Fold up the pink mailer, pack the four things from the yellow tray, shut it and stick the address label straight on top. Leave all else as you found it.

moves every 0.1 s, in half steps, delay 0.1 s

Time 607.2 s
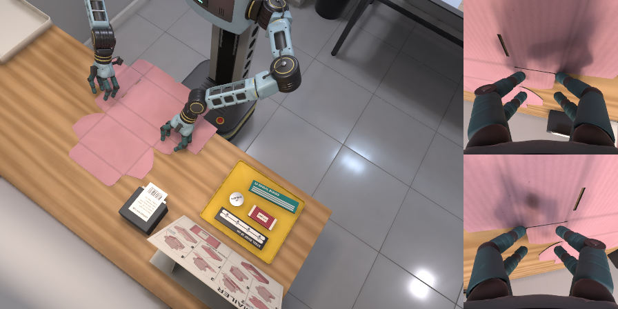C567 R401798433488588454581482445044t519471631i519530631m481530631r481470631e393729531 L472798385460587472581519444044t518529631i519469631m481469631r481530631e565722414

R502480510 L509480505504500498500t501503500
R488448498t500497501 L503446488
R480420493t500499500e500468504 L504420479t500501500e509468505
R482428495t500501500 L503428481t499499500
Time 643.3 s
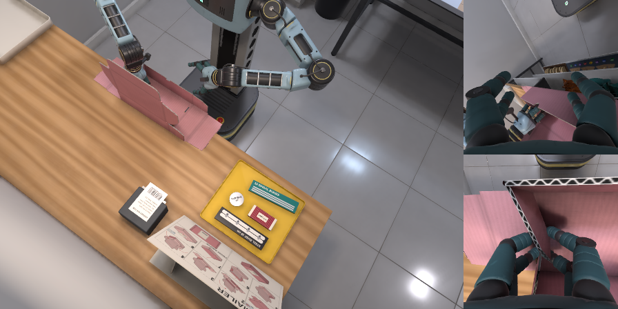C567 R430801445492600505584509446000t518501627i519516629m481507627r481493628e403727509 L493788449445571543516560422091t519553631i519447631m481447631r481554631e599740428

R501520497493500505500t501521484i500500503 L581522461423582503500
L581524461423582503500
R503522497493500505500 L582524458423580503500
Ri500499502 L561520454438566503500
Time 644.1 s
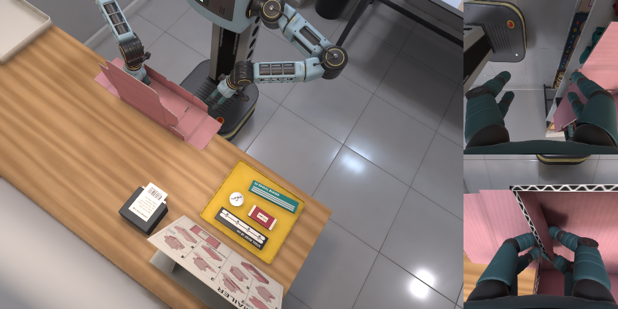C567 R430801445492600501584508447000t517505627i519518629m481507627r481493628e402727510 L513794434465592516448496415091t519553631i519446631m481447631r481554631e606733434

L435500450
L426500469e430532454
L418500487r500502500
L419502509r500503500
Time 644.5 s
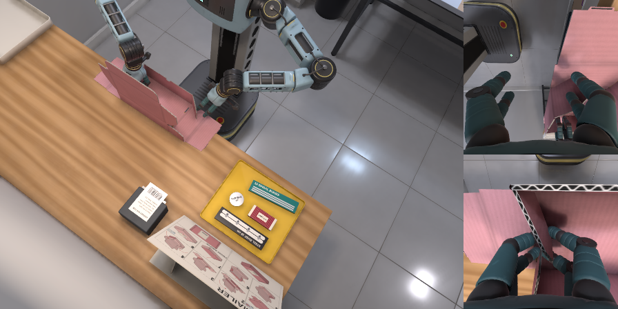C567 R430801445492600501584507447000t517504627i519517630m481507627r481493628e402727510 L503794426466593516447496415091t519553631i519446631m481447631r481551631e597740427

L422500527
L453500512498502501500r500503500
L499500472498506501500
R501524497498502505500 L541502428500510500500
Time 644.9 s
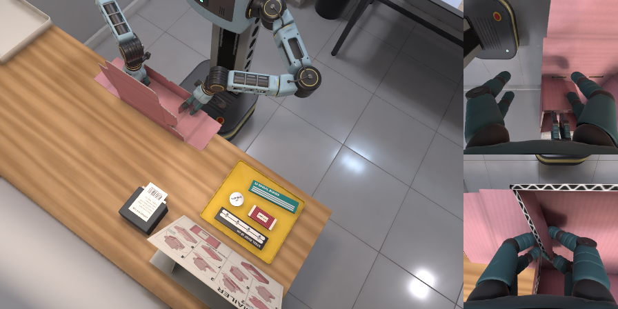C567 R430801445492600501584507447000t517504627i519517630m481507627r481493628e402727511 L491794428466593516447495415091t519553631i519446631m481447631r481553631e585744421

L559502398501512502500
L557502386501512502500
L545502378500512500500r500499500
L525500382500512500500
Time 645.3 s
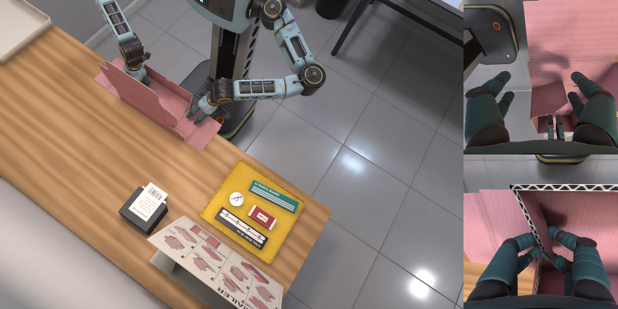C567 R430801445492600501584507447000t517504627i519517630m481507627r481493628e402727511 L498794415467593518442495419091t519553631i519446631m481447631r481555631e590742423

L495500393499512498500
L471500403500512500500
L457502410497510499500
L447502433497508499500
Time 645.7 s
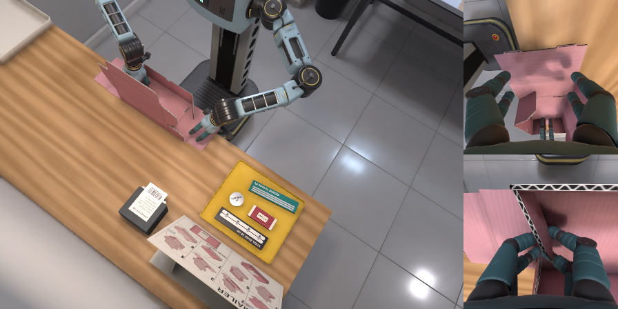C567 R430801445492600501584507447000t517504627i519517630m481507627r481493628e402727511 L500794397468592521436496423091t519553631i519446631m481447631r481554631e584743420

L437502471
L451502512
L483502547498500501500
L510500568498494501500
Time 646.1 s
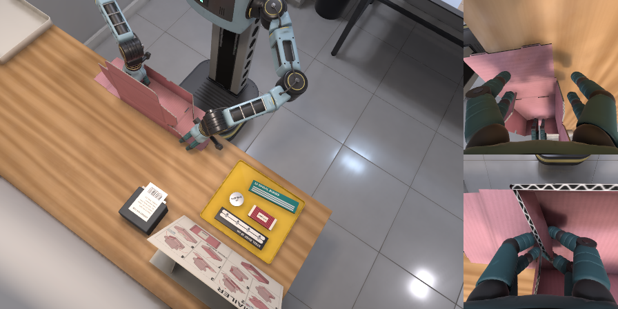C567 R430801445492600501584507447000t517504627i519517630m481507627r481493628e402727511 L491794389469593522433496425091t519553631i519446631m481447631r481554631e573745417

L520500581500486500500
L499500579499480498500
L469502570498480496500r500499500
L443502560497482493500e465502489
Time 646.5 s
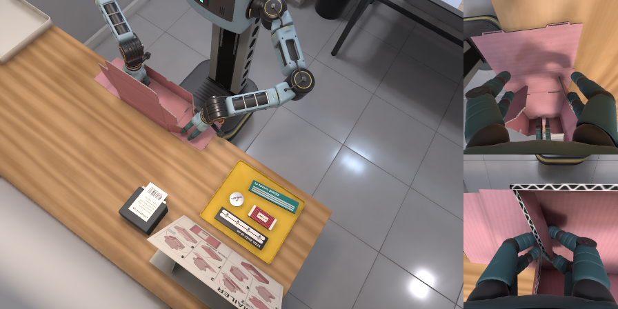C567 R430801445492600501584507447000t517504627i519517630m481507627r481493628e402727511 L493794401468593519438495421091t519553631i519446631m481447631r481555631e581744419

L427502553496484491500r500498500
L425504548498488494500
L430506545501494502500
L433508542507498510500
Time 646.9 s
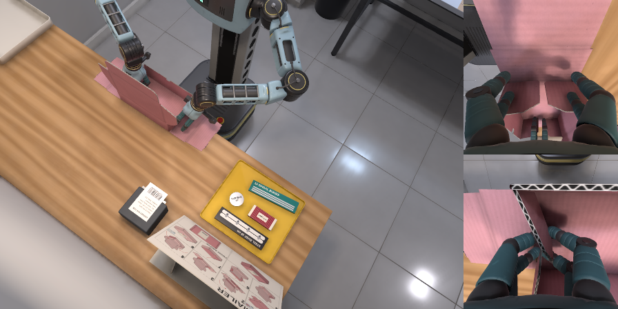C567 R430801445492600501584507447000t517504627i519517630m481507627r481493628e402727511 L483794410471595513446495416091t519553631i519446631m481447631r481553631e574745417

L435510541510500513500
L449508533510500513500
L468506521r500501500
Lm500498499
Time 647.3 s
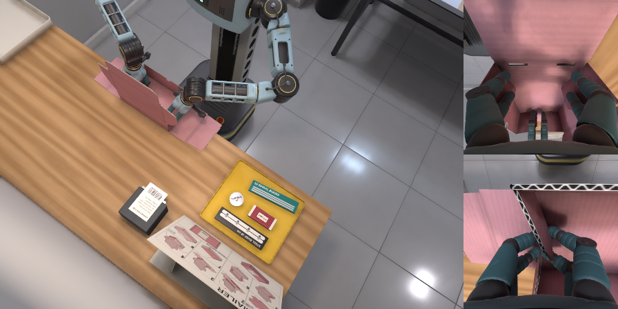C567 R430801445492600501584507447000t517504627i519517630m481507627r481493628e402727511 L472796417465592517447496415091t519553631i519446631m481448632r481552631e567748417

Lr500502500
Lm500498499
hold
Lm500498500
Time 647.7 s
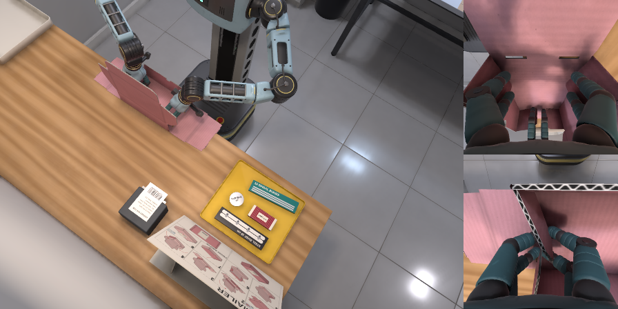C567 R430801445492600501584507447000t517504627i519517630m481507627r481493628e402727511 L470796418463591518448495415091t519553631i519446631m481447631r481553631e566749417

Lr500502500
L520498485496500495500m500498500
L555492461490500487500
L589486438488500481500
L609484425488500481500r500501499
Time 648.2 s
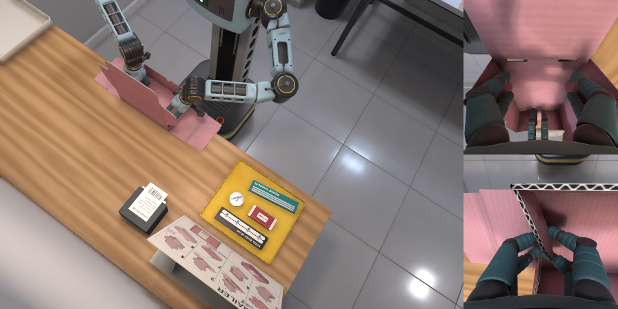C567 R430801445492600501584507447000t517504627i519517630m481507627r481493628e402727511 L473795417465592516448495415091t519553631i519446631m481446631r481554631e568748417

L596486435492500486500
L562492458m500501500r500499500
L528496479
hold
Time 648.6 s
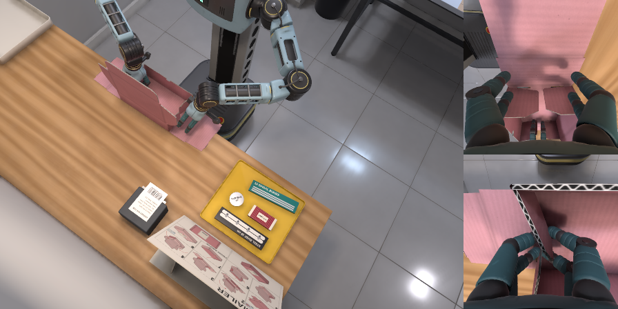C567 R430801445492600501584507447000t517504627i519517630m481507627r481493628e402727511 L489793406473596511447494415091t519553631i519446631m481445631r481555631e578743418

hold
hold
hold
hold
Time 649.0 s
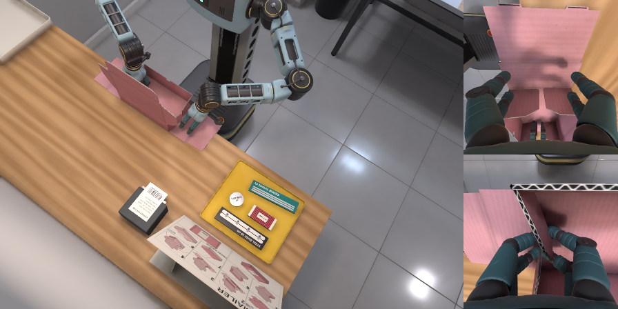C567 R430801445492600501584507447000t517504627i519517630m481507627r481493628e402727511 L490793406474596510447495415091t519553631i519446631m481446631r481554631e578743418

L498504496
L499504494
hold
hold
L499502498
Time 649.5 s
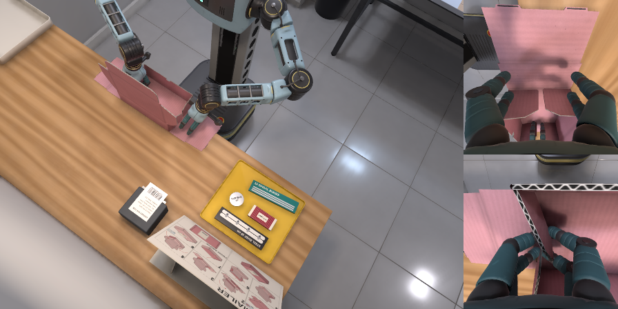C567 R430801445492600501584507447000t517504627i519517630m481507627r481493628e402727511 L490793405474596510447495415091t519553631i519446631m481446631r481554631e578743418

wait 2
L533488495503496518500t500489500i500509500m500510500r500491500
L565472489507494536500t500487500i500511500m500513500r500488500
L594460486510490552500t500487500i500511500m500512500
L600458485505494557500t500487500i500511500m500512500r500489500
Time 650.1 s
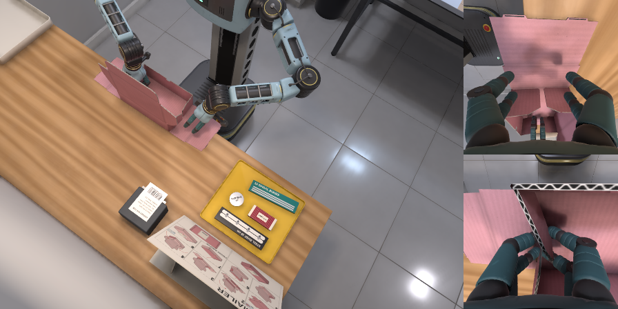C567 R430801445492600501584507447000t517504627i519517630m481507627r481493628e402727511 L495791404463592512450491414073t519543631i519454631m481455631r481546631e585742421

L583472490485516550500t500489500i500511500m500512500r500488500
L560492498461542541500t500495500i500511500m500511500r500488500
L543508503441562534500t500496500i500505500m500505500r500495500
L538516507430570530500i500505500m500504500r500495500
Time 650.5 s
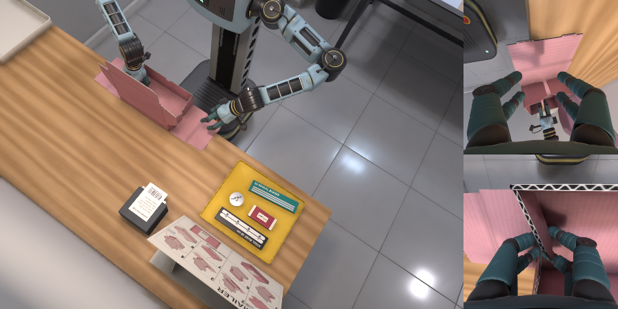C567 R430801445492600501584507447000t517504627i519517630m481507627r481493628e402727511 L508786404440580509446468423051t519533631i519465631m481467631r481534631e606734434

L536518508428572529500t500495500i500506499m500506499r500494499
L536520508428572529500t500488498i500518496m500518496r500482496
L536520508428572529500t500495500i500508499m500507499r500492499
L535520506426572530500t500503501i500498501m500496501r500503501
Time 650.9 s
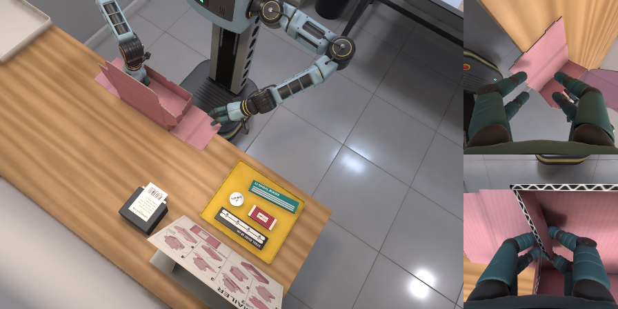C567 R430801445492600501584507447000t517504627i519517630m481507627r481493628e402727511 L514789405430571504431434469033t519525630i519475630m481477630r481524630e612727441

L535520506425570528500t500507501i500492502m500491502r500509502
L533524505429566528500i500493501r500508501
L521538504450548520500
L506556504472528510500
